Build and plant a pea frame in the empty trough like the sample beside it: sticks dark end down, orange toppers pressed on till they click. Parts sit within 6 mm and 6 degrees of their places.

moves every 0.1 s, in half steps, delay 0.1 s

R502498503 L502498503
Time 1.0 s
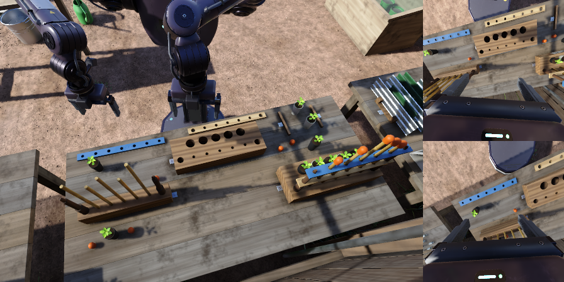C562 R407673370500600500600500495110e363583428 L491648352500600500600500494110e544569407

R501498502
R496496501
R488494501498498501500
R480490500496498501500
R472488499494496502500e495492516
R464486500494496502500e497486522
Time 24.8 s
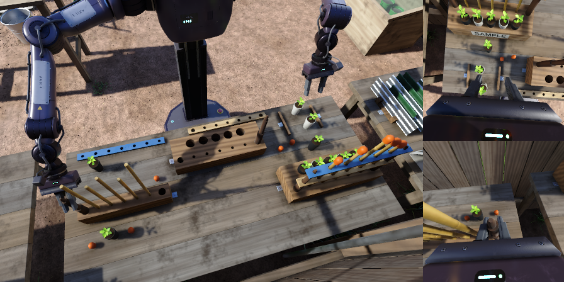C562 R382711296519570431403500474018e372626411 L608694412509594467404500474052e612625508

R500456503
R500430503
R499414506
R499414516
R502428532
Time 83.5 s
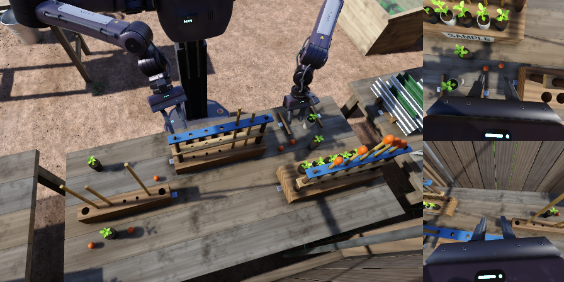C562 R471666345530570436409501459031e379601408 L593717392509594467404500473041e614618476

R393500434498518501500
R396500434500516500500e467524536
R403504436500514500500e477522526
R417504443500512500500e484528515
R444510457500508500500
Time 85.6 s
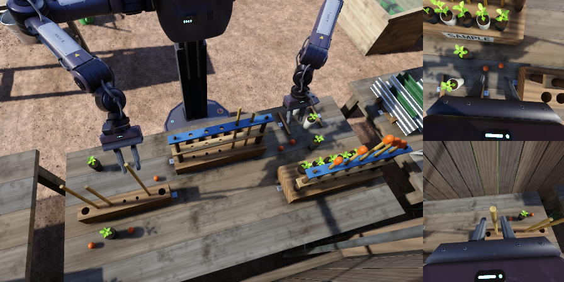C562 R442676315519571432404500474031e373610411 L592717392509594467404500473041e614618476

R504522479
R501510492
hold
hold
R498498501500500500469
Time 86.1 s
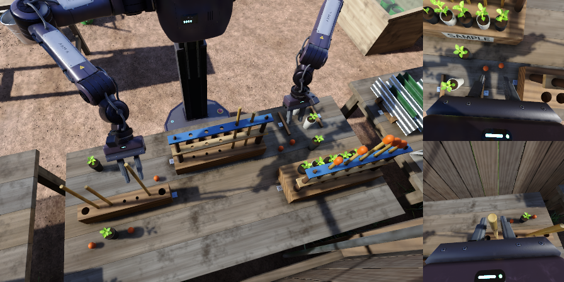C562 R443679312519570432404500474031e375610409 L592717392509594467404500473041e614618477

hold
hold
hold
hold
hold
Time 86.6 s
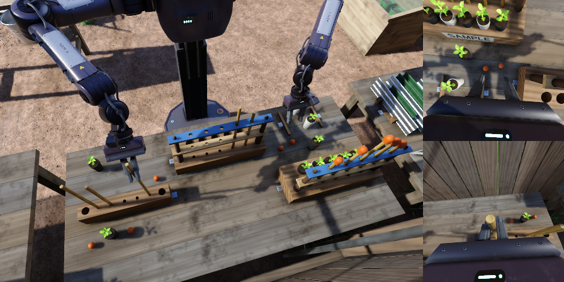C562 R443680312519571432404500474011e375610409 L592717392509594467404500473041e614618477

R500498503
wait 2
R500478503
R500456503
R500430503
R501412504
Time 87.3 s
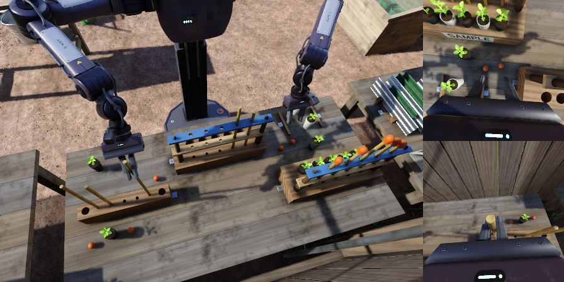C562 R443671312519571432404500474010e375608410 L592717392509594467404500473041e614618477

R511404511500498500500e508466501
R526402520500496500500
R544404534500492500500
R561408546500488500500
R570412552500486500500
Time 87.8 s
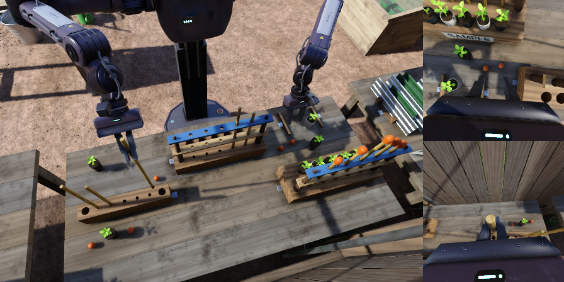C562 R452645319523570433405500468010e377600411 L592717392509594467404500473041e614618477

R575418554500486500500e531452491
R576422555500486500500
R578426558500484500500
R581430561500484500500
R583434562500484500500
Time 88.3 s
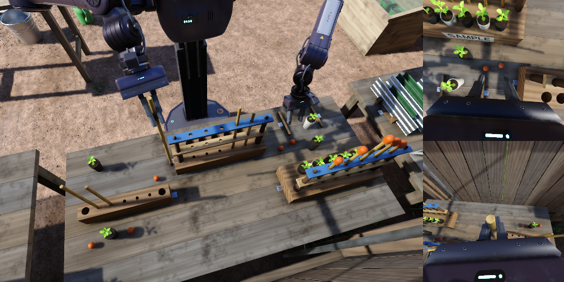C562 R474624334532570437411500455010e385587409 L593717392509594467404500473041e614618476

R586440565500482500500e548454493
R587446567500484500500e550454496
R590452567500484500500e555456495
R591460568502484499500e559460495
R592472570502486499500e562464495
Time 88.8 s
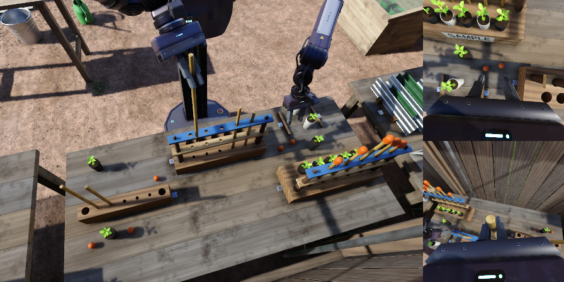C562 R499610352541571443419500442010e399575408 L593717392509594467404500473041e614618476

R590484567499488498500e564470494
R572500553499490498500e552480492
R548514539500494500500
R522520521
R503520508
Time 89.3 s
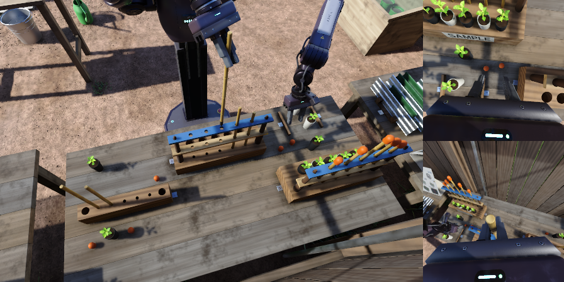C562 R517611365545571445423500436010e411570407 L593717392509594467404500473041e614618476

R497512502
hold
R497498502500498500500
hold
hold
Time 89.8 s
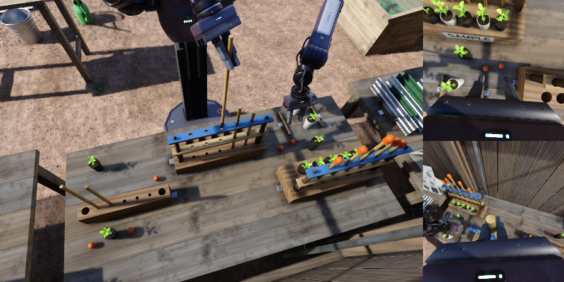C562 R517612365546571446424500435010e411570406 L593717392509594467404500473041e614618476

hold
hold
R494498502
R493498501
R494498502
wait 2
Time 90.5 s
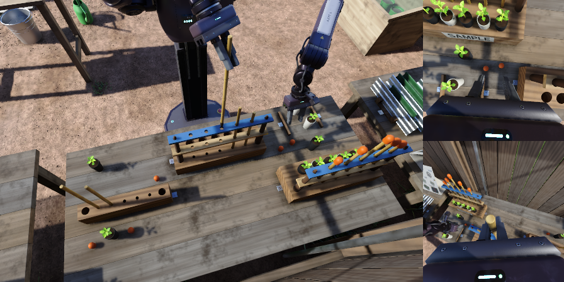C562 R516612365546571446424500435010e411571406 L593717392509594467404500473041e614618476

R497512502
R497526502499500498500
R496536501
R496544501
R497564502
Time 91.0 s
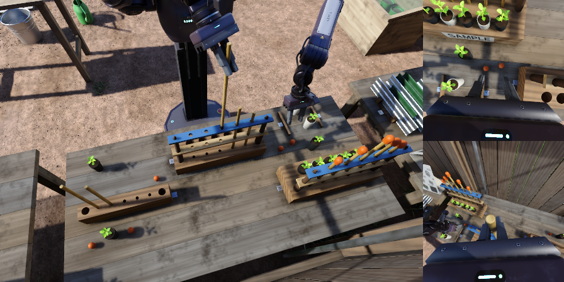C562 R516620365546570446424500435010e410574404 L593717392509594467404500473041e614618476

R498582501e503526478
R498592501e504528476
R497594502e508532474
R497596502e511536471
R497596502e512538470
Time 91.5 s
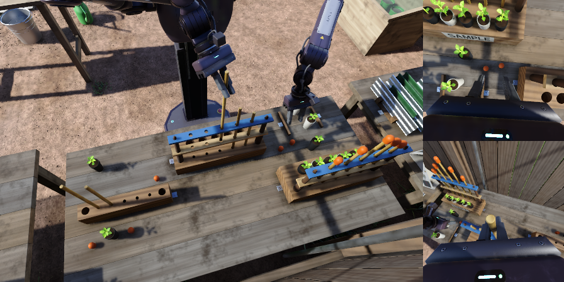C562 R516646365546570446424500435010e412582397 L593717392509594467404500473041e614618476

R497596502e515540471
R497594502e516542472
R497590502e516542475
R497580502e516540478
R497556502
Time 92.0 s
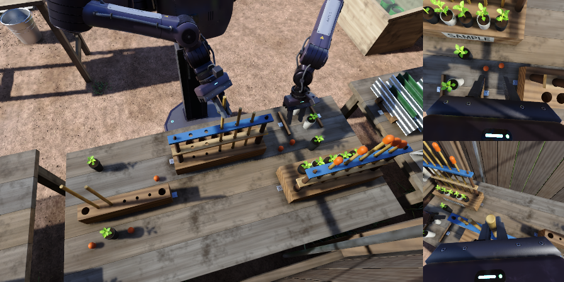C562 R516671365546570446424500435010e416592390 L593717392509594467404500473041e614618477

R497534502
R497514502
hold
hold
hold
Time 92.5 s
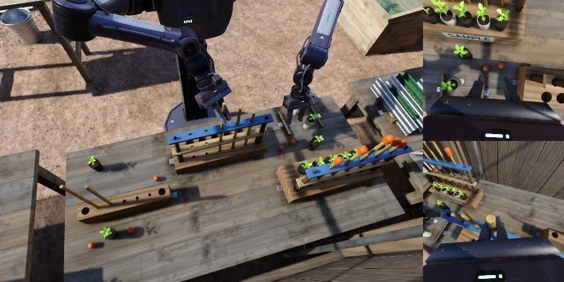C562 R516676365546570445424500435010e417595389 L593717392509594467404500473041e614618477

R497500502502500499518
hold
hold
hold
hold
hold
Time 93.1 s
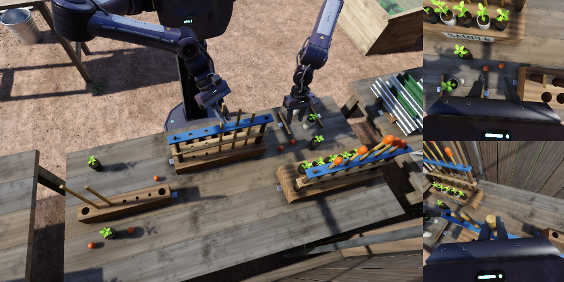C562 R516676365546570446424500435026e416595389 L593717392509594467404500473041e614618476

R498498501
hold
hold
hold
hold
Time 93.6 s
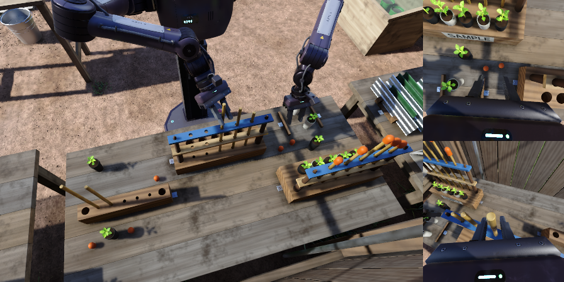C562 R516676365546570446424501435028e416595389 L593717392509594467404500473041e614618477

R498498501
R500498503
hold
hold
hold
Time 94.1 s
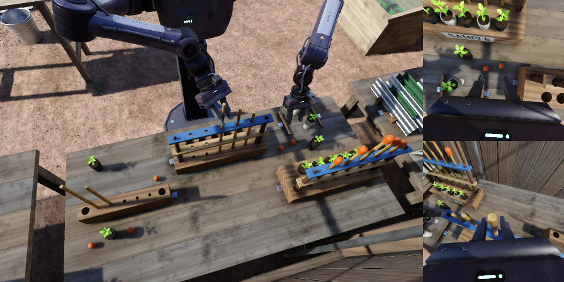C562 R516676365546570446424501435028e417595389 L593717392509594467404500473041e614618477

R489484511
R479470522
R465460530
R452456530500502500503
R428464505500506500500
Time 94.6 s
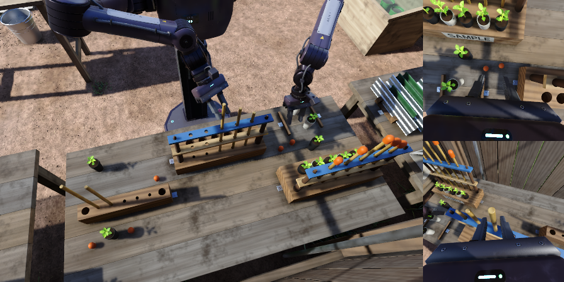C562 R511669369546570446424501435028e409591393 L593717392509594467404500473041e614618477

R403480476500508500500e402510540
R390492459501508502500
R388496453500510500500
R390498449500512500500
R391500451500512500500
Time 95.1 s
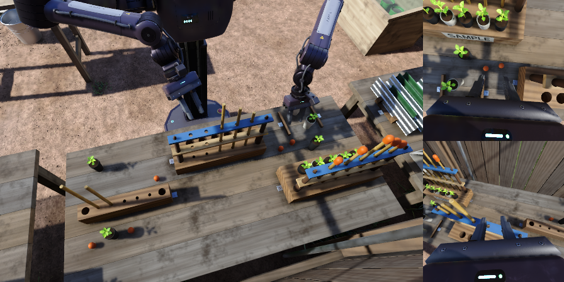C562 R484665361542570442419501442031e380600407 L592717392509594467404500473041e614618476

R391500448500512500500
R391500448500512500500
R391502448498514501500
R391502448498514501500
R391502448501514502500
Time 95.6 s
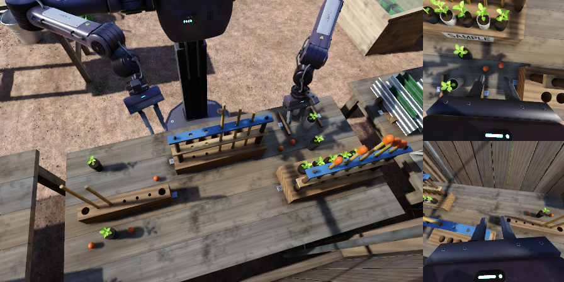C562 R454666346535570438412500452031e363616426 L592717392509594467404500473041e614618476

R393502447501514502500
R394502445500512500500
R394502448500512500500
R394504448498514501500
R394504445498512501500
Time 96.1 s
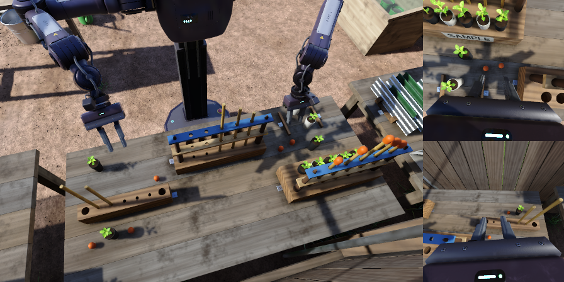C562 R425667330527571435407500463031e360622435 L592717392509594467404500473041e614618476

R394506445500512500500
R399504445500512500500
R408506447500508500500
R420508453498506501500
R446510466498506501500
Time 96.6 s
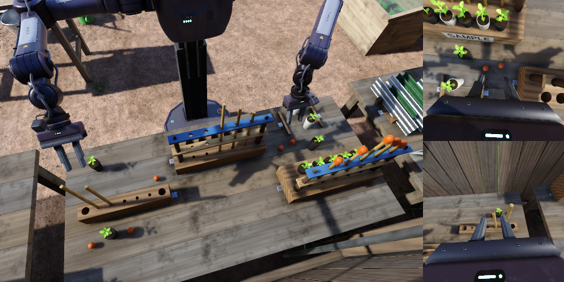C562 R397669314520571433404501472031e360621432 L592717392509594467404500473041e614618476

R473508478
R490504490
hold
hold
hold
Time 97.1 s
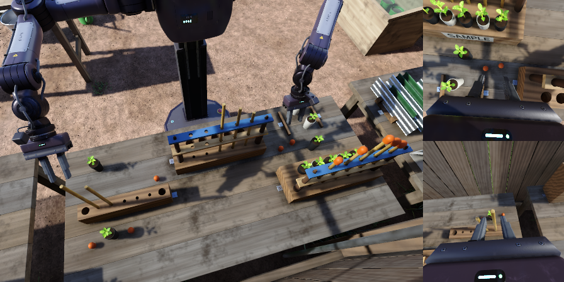C562 R391671310519571432404500473031e361620430 L592717392509594467404500473041e614618476

hold
hold
R504498502
R505498504
hold
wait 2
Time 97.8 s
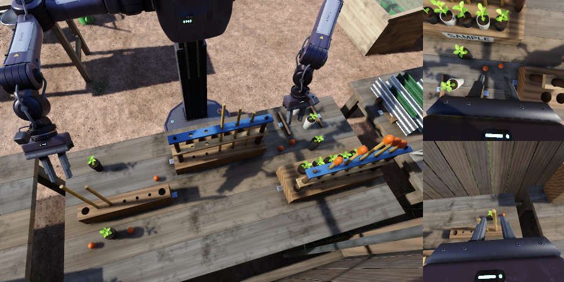C562 R392671310519571432404500474031e361620430 L592717392509594467404500473041e614618476

R503510490
R506524475
R510534464
R511538461
R509534470
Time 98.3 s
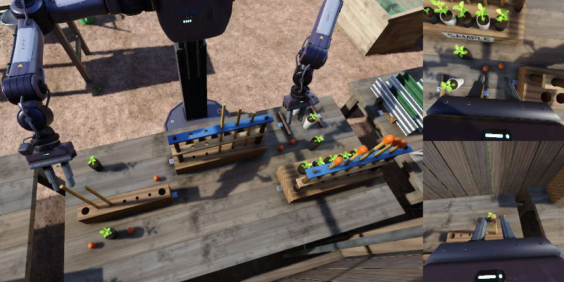C562 R393679302519571432404500473031e365618423 L592717392509594467404500473041e614618476

R507522479
R504508492
hold
hold
R500498503500502500469
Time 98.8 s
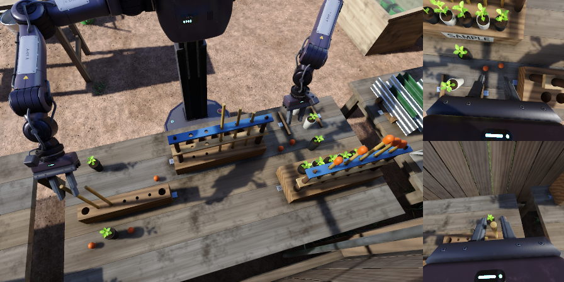C562 R394682299519571432404500473031e366618420 L592717392509594467404500473041e614618477

hold
R501498502
hold
hold
hold
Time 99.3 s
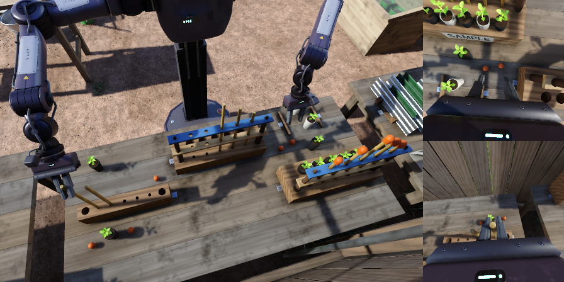C562 R394682299518571432403500474010e366618420 L592717392509594467404500473041e614618476

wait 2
R500478503
R500456503
R501430504
R502414506
R511412517500498500500
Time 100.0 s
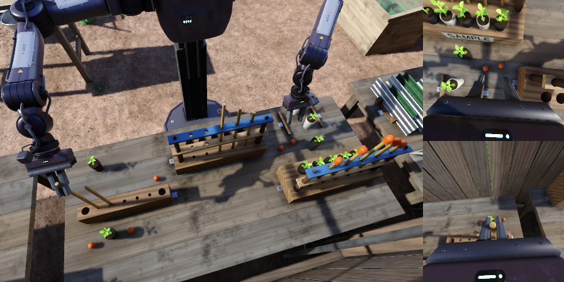C562 R394671299518571432403500474010e366616421 L592717392509594467404500473041e614618476

R523422533500496500500
R543430555500494500500
R560438575500492500500
R571440582500490500500
R575442581502490499500
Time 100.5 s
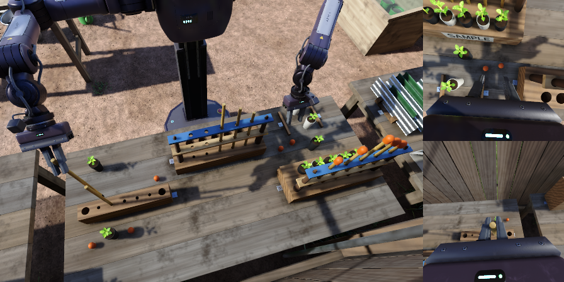C562 R405651312522570432405500469010e362617428 L592717392509594467404500473041e614618476

R579444578502490499500
R580446574500488500500
R584444572500488500500
R585442571502488499500
R588442568503488500500e514462476
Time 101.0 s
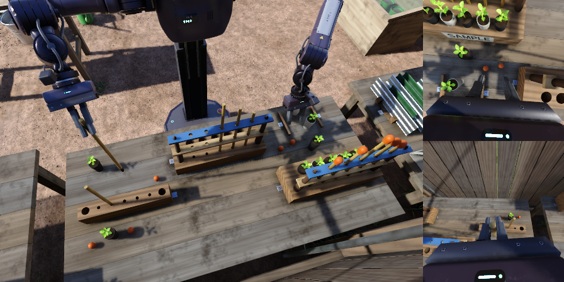C562 R426636333528570435408500460010e362615429 L592717392509594467404500473041e614618476

R590442567501488502500e518454474
R590440564500486500500e522450473
R592442560502486499500
R596442555502488499500e535432470
R598446551500488500500e540420479
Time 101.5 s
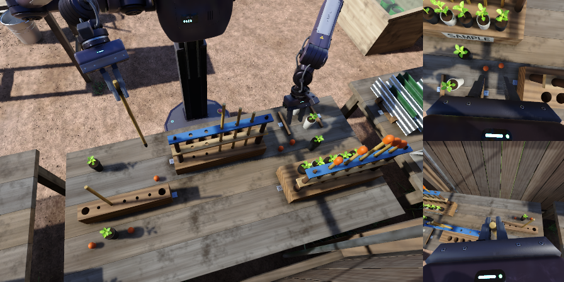C562 R451620350536571439414500450010e369600422 L592717392509594467404500473041e614618476

R600450544500488500500e546420482
R605454537500488500500e558426473
R610462528500488500500e568432467
R614472520499490498500e575440467
R614488513499490498500e580450466
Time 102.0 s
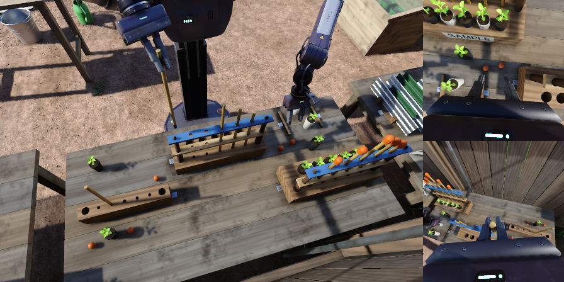C562 R480607360542571443420500441010e386580415 L592717392509594467404500473041e614618476

R605500507500492500500e575462467
R575520505499494498500e554482471
R542538502499496498500e527502476
R514534502e509510485
R498522501e501510492
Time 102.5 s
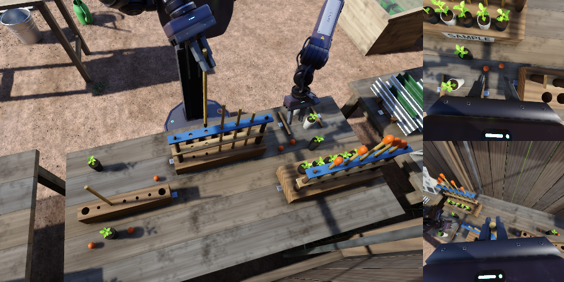C562 R502612361545571446423500436010e398575409 L593717392509594467404500473041e614618476

R494510502e498506494
R497504502500498500500e499502496
hold
R497498502500500500500
R497500502
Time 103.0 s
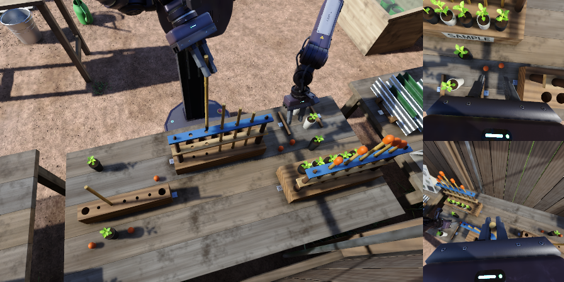C562 R502615361546571446424500435010e398576408 L593717392509594467404500473041e614618476

R494510502
R494524502
R494534502
R496546501
R496564501
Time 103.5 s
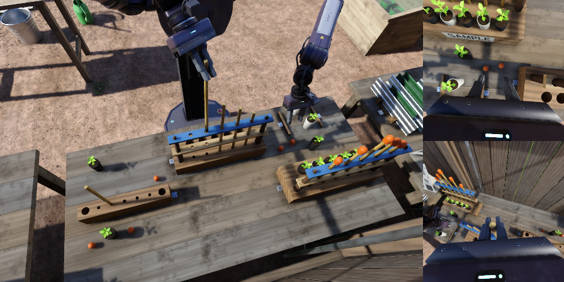C562 R502621361545571446423500436010e397579406 L593717392509594467404500473041e614618476

R497580502
R497590502e500528480
R498594501e504530479
R498596501e506534475
R497598502e508538474
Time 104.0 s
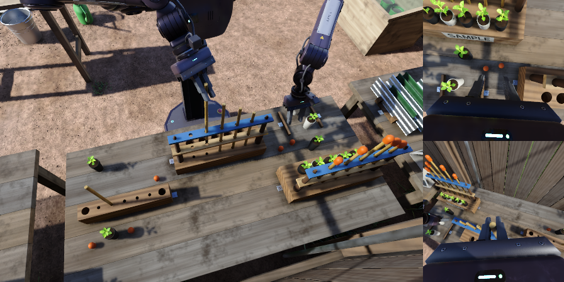C562 R502645361545571446423500436010e397587400 L593717392509594467404500473041e614618476

R497596502e508540474
R497596502e510542474
R497590502
R498580504
R498558504
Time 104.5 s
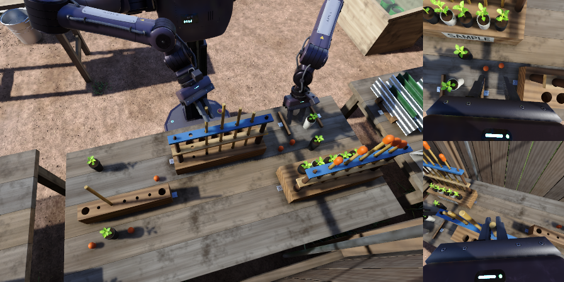C562 R502671361545571446423500436010e399598394 L593717392509594467404500473041e614618476

R497534502
R498514501
hold
R498500501
hold
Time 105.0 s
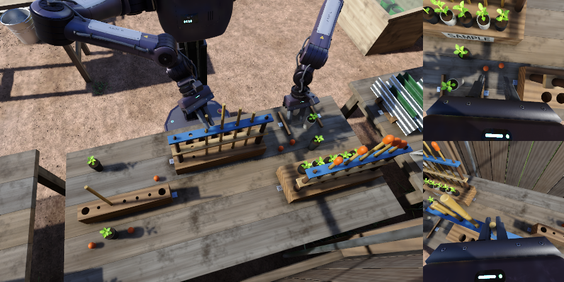C562 R502678361545571446423500436010e399601393 L593717392509594467404500473041e614618477

R497500502502500499518
hold
hold
hold
R498500501
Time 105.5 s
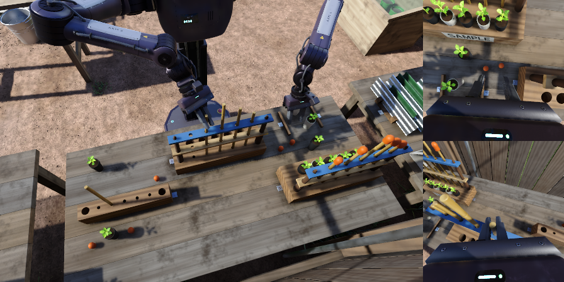C562 R501678361545571446423500436022e399601393 L593717392509594467404500473041e614618476

R498498501500500500500
hold
hold
hold
R498498501
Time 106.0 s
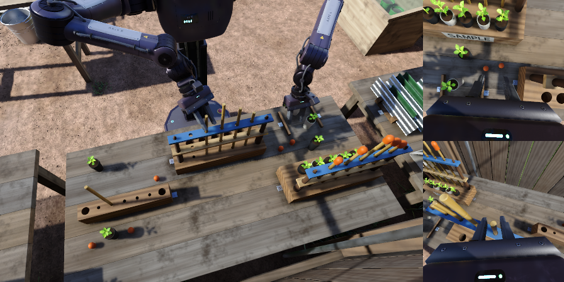C562 R501678361545571446423500436028e399601393 L593717392509594467404500473041e614618477

hold
R496498501
R494498499
hold
hold
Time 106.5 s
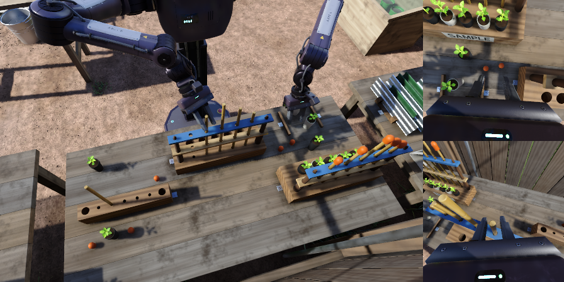C562 R501678361545571446423500436028e399601393 L593717392509594467404500473041e614618476

hold
hold
hold
hold
R490486513
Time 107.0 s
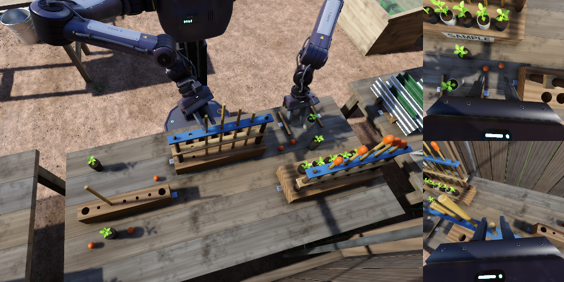C562 R501678361545571446423500436028e399601393 L593717392509594467404500473041e614618476

R480470523
R465458530
R451456528500502500503e456482534
R428470502500506500500
R408488473500508500500
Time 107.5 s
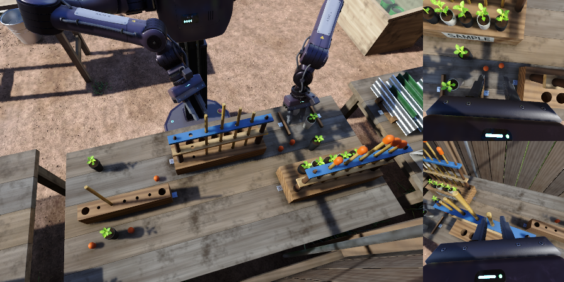C562 R490669365544571445422500437028e387599402 L593717392509594467404500473041e614618476

R394502455500512500500
R390506446500514500500
R392510442500514500500
R395512443500514500500
R395512443500516500500
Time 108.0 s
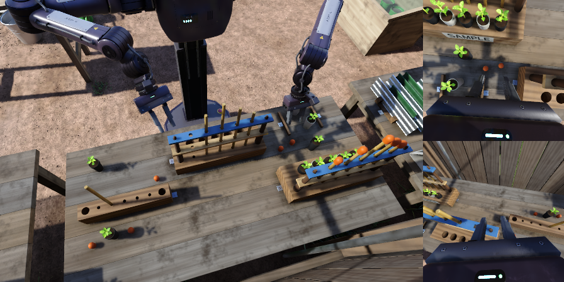C562 R461671350538571440415501447031e366614421 L592717392509594467404500473041e614618476

R395510443500518500500
R395512443500518500500
R395514440498516501500
R396514441498516501500
R396514441500516500500
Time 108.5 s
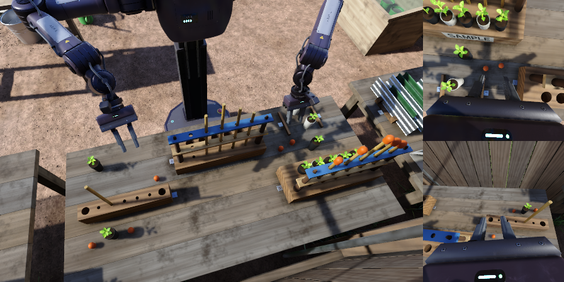C562 R432675333528571435408500461031e360621432 L592717392509594467404500473041e614618476

R399514439500514500500
R402516439498514501500
R410518443498512501500
R425518449500510500500
R451516462
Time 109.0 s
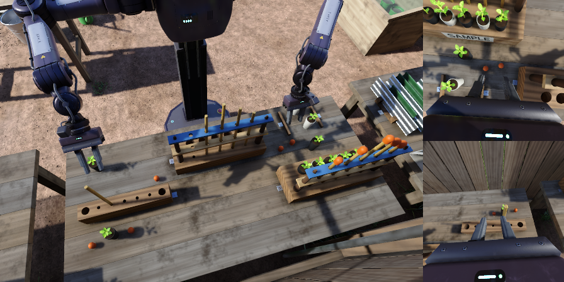C562 R406680316520571432404500472031e361621431 L592717392509594467404500473041e614618476

R476512476498504501500
R491504489
hold
hold
hold
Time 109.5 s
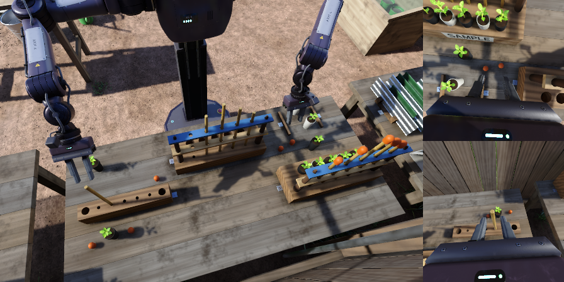C562 R403682313518571432403500474031e362621429 L592717392509594467404500473041e614618476

hold
hold
R502500503
hold
hold
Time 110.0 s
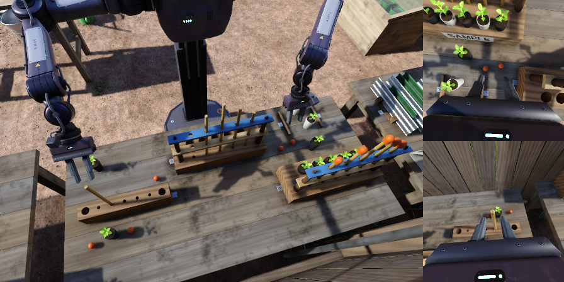C562 R403683313518571432403500474031e362621429 L592717392509594467404500473041e614618476

hold
hold
R505510491
R510524477
R511534466
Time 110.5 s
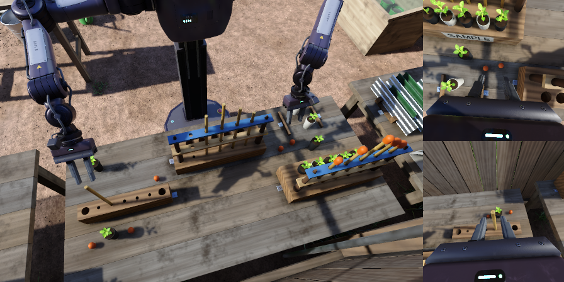C562 R404685310518571432403500474031e363620426 L592717392509594467404500473041e614618476

R512536460499500498500
R511532469
R505524481
R502510493
hold
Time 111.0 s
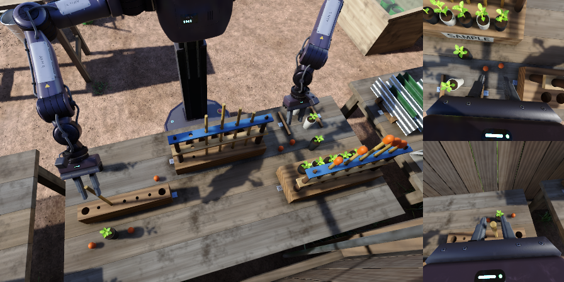C562 R406693302519571432404500474031e368619417 L592717392509594467404500473041e614618476

hold
R500498503500500500469
hold
hold
hold
